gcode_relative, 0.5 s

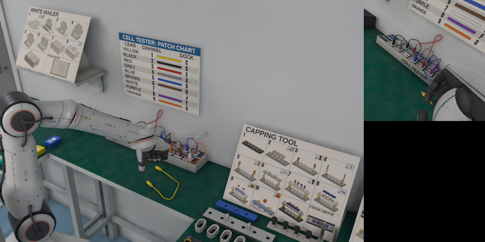R 520 -187 78, 7 17 -98, 100 -4 6, 6, tips 24 47 155, 25 86 156, 9 62 105, -14 57 94, -30 55 85. Base. Camera -620 -691 983, 83 26 -49, 29 -96 -1

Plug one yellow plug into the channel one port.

G91 G1 X-26.2 Y-38.8 Z-13.6 A3.5 B1.9 C-6.2 S5.9
